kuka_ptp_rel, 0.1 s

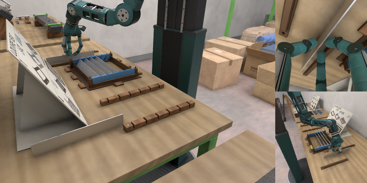R joints 71 14 86 -18 -63 -139, 215 -439 46, 14 -4 -99, 28 96 0, 20, tips 0 -18 152, 16 9 152, -16 9 152. Torso joints 812. Base. Camera 794 558 399, -66 -59 -47, -67 74 1

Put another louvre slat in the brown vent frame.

PTP_REL {A1 0.14, A2 -0.04, A3 -0.15, A4 0.06, A5 0.22, A6 -0.08}
GRIP(20.2)
